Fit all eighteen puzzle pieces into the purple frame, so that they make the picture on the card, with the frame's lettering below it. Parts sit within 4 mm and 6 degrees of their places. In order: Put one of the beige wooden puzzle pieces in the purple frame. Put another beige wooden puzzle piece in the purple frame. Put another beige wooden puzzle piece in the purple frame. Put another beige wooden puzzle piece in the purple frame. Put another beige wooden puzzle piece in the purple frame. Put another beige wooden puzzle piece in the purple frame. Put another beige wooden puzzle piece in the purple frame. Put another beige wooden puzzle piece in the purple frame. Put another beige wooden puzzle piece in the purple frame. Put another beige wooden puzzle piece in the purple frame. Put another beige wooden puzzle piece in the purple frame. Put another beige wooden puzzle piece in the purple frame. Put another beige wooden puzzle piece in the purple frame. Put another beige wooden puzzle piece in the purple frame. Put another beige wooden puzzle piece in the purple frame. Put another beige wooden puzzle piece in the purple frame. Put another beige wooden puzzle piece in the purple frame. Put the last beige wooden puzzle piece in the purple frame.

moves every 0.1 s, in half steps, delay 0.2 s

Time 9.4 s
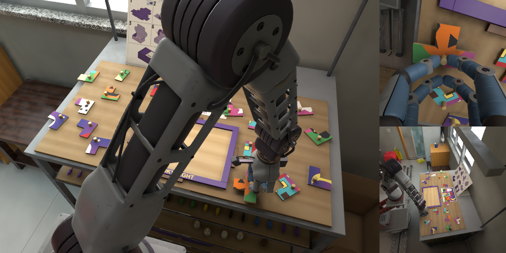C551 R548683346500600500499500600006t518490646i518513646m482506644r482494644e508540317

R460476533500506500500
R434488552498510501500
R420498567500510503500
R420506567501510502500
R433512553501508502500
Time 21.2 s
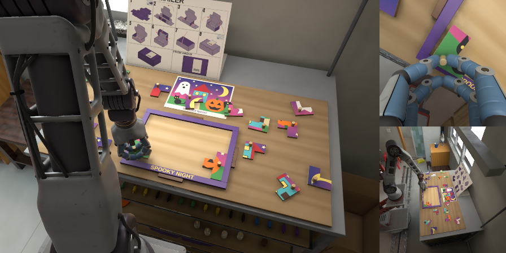C551 R456681370500600500594500534006t518490646i518512646m482506643r482494643e458533330

R500502500
R499510498
R496520498501500502500
R496524498
R499520498
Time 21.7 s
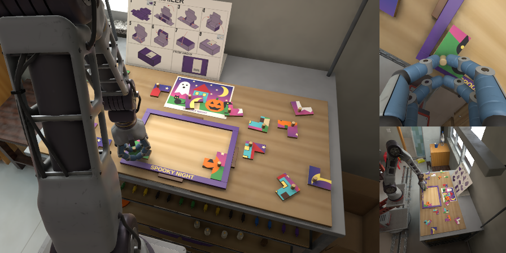C551 R455683370500600500594500534006t518490646i518512646m482506643r482494643e457534332

R499516498
R499512498
R496510498
R495508497
R496506498
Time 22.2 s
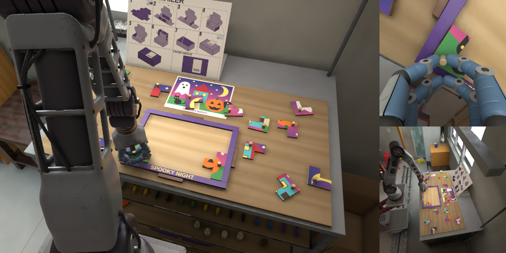C551 R455687370499600501594501534006t518490646i518512646m482506643r482494643e457536336

R499506498
hold
R500502500
hold
hold
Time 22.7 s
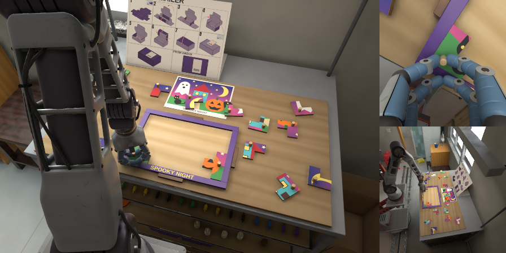C551 R454688370499600501594501534006t518490646i518512646m482506643r482494643e457537337

Rt500504498i500493498m500498499r500502499
Rt501500500i500499500m500499500r500501500
Rt500499500i500501500m500501500r500499500
hold
Rt500499500i500501500m500501500r500499500
Rt500499500m500501500r500499500
Rt500494499i500505499m500505500r500495500
Rt500491500i500509500m500511502r500489502
Rt500489500i500510500m500514502r500486502
Ri500506500m500511502r500489502
Rm500507501
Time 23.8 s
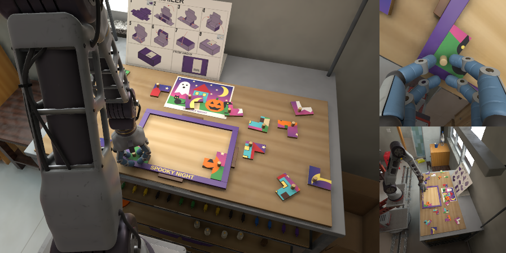C551 R454688370499600500594501534025t519480647i518521647m482516645r482484645e457537337

Rm500504501r500496501
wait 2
R500496500
R500488500
R500476500
R500468500
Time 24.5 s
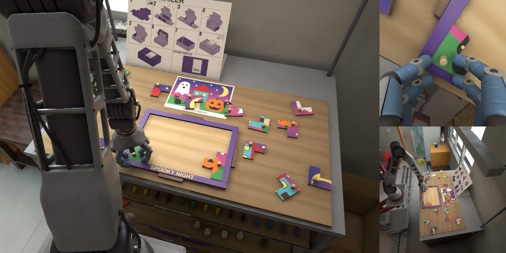C551 R454688370499600501594501534032t519476647i518524646m482524646r482476646e457536336

R493464504
R482466510
R460470523500502500500
R434480539500504500500
R405488555500506500500
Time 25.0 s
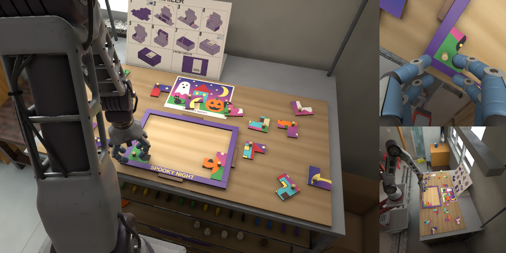C551 R452680371499600501594501534032t519476647i518524646m482524646r482476646e455533328

R388496565500508500500
R377500568500508500500
R374500571500508500500
R374500571500508500500
R374500571500508500500
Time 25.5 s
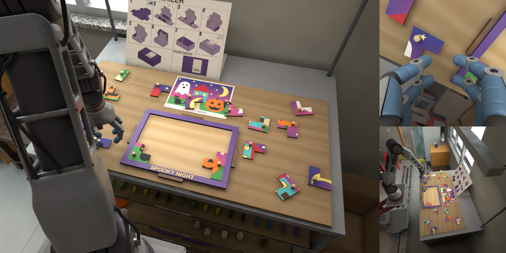C551 R427678385500600500596500529032t519476647i518524646m482524646r482476646e441538336

R374504571500508503500
R374506571500508503500
R386512566501508502500
R404514554500506500500
R431518539500504500500
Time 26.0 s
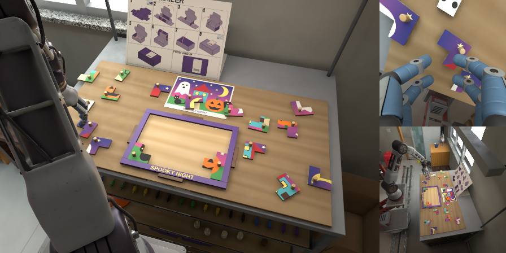C551 R395678403500600500598500522032t519476647i518524646m482524646r482476646e425550346

R454520526
R476518515501502502500
R491510508
hold
R500500500
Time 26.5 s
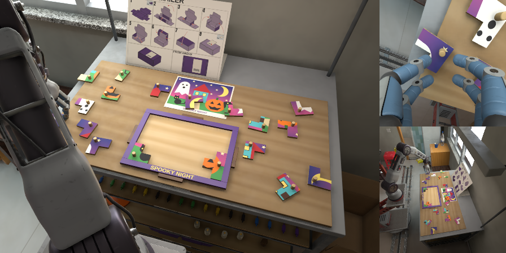C551 R382683411500600500598500519032t519476647i518524646m482524646r482476646e418558351

hold
R500502500t500502500i500499500m500499500r500501500
R502512499t500505500i500496500m500496500r500504500
R503522497
R503528497t500505500i500496500m500496500r500504500
R502526499t500505500i500496500m500496500r500504500
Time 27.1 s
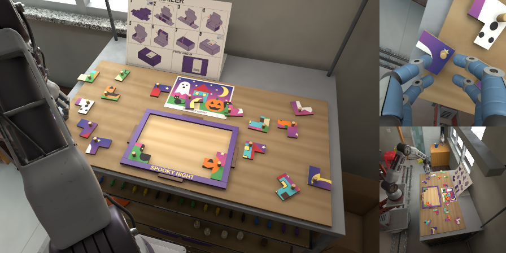C551 R382684411500600500598500519027t519479647i518522646m482522646r482478646e418558351

R500520500t500505500i500496500m500496500r500504500
R500514500t500505500i500496500m500496500r500504500
Rt500505500i500496500m500496500r500504500
Rt500504500i500496500m500496500r500504500
Rt500503500i500496500m500496500r500504500
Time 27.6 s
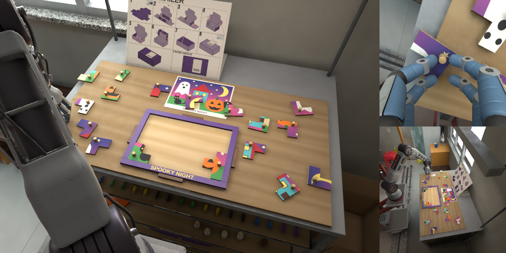C551 R382689410500600500598500519014t519486647i518516646m482516646r482484646e417561353

Ri500496500m500496500r500504500
Rt500502499i500497499m500498499r500502499
Rt500506497i500493497m500494497r500506497
Rt500509496i500489495m500491496r500509496
hold
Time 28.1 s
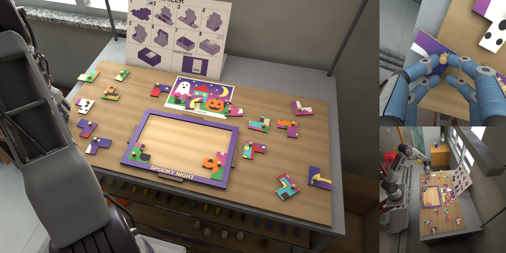C551 R382689410500600500598500519008t519489647i518514646m482511645r482489645e417561353

Ri500489496m500494498r500506498
R500494500t500508497i500488496m500495498r500505498
R500480500
R500466500t500509497i500488495
R500458500m500494498r500506498
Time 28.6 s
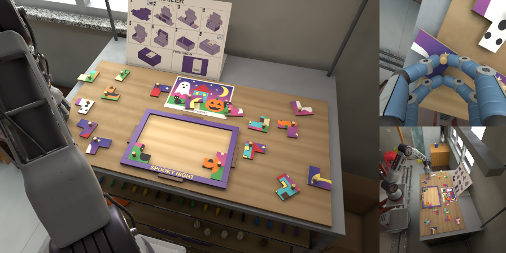C551 R382688410500600500598500519007t519490646i518513646m482506644r482494644e418560352

R508458501500494500500t500509496
R523464499500486500500
R551474502500472500500
R585482502500454500500
R618490504500436500500
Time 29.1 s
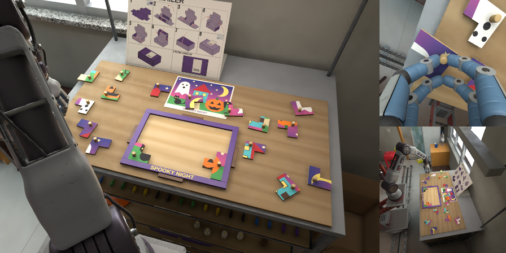C551 R386679410500600500596500528006t519490646i518513646m482506644r482494644e422554349

R640496506500424500500
R650500508499416498500
R653500508499414498500
R651500510500412497500
R651500510502412499500
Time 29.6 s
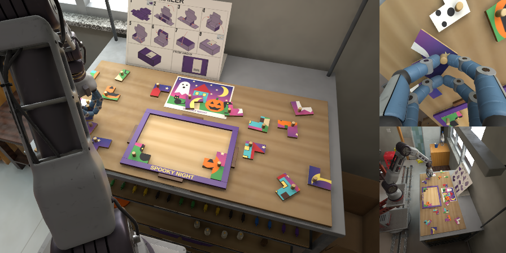C551 R420677412500600500560500580006t519490646i518513646m482506644r482494644e440547349

R648502509500412500500
R645504512499414498500
R632508512500420497500
R610510510500432497500
R580512506500450500500
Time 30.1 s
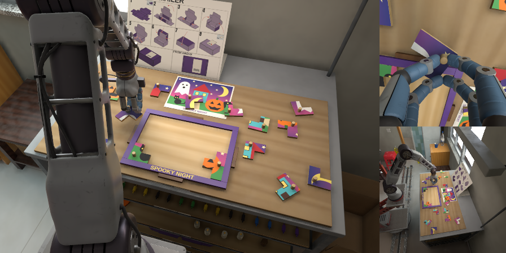C551 R456678415500600500492500600006t519490646i518513646m482506644r482494644e458546351

R551516505499466498500
R528514503500480497500
hold
hold
hold
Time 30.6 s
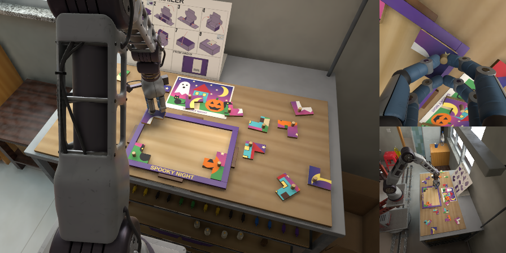C551 R469681416500600500465500594006t519490646i518513646m482506644r482494644e465548353

hold
hold
R502512499
R503522500
R503526500501498502500
R503518500
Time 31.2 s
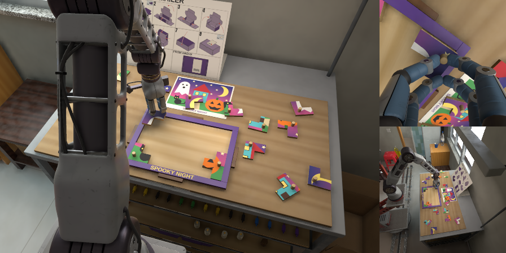C551 R469683416501600500465500594006t519490646i518513646m482506644r482494644e465549354

R502516499
R500512500
R498510504
R497508505
R497508505
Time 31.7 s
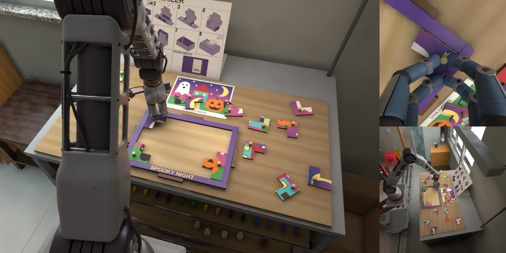C551 R469687416500600501464499593006t519490646i518513646m482506644r482494644e465551356

R498504501
R500504500
hold
hold
hold
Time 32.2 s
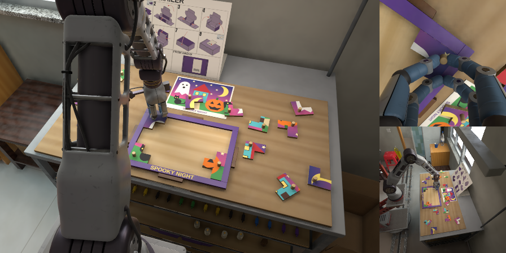C551 R469688416500600501464499593006t519490646i518513646m482506644r482494644e465552357

Rt500504499i500494498m500497499r500503499
Rt500501500i500499500m500499500r500501500
Rt500499500i500501500m500501500r500499500
hold
Rt500499500i500501500m500501500r500499500
Rt500499500i500501500m500501500r500499500
Rt500494500i500505500m500505500r500495500
Rt500489500i500509500m500511501r500489501
Rt500485499i500510500m500514501r500486501
Rt500486499i500507500m500512502r500488502
Rt500493499i500503500
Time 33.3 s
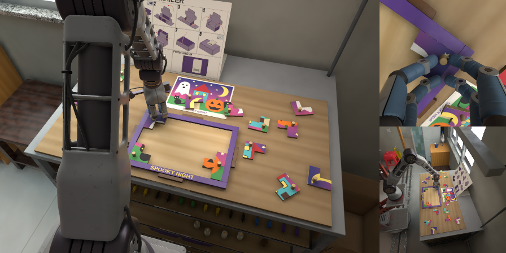C551 R469688416500600501464499593022t519482647i518520646m482514645r482486645e465552357

Rt500501500i500500501
Rt500504501i500499500
Rt500504501m500501500
R500496500r500499500
R500488500
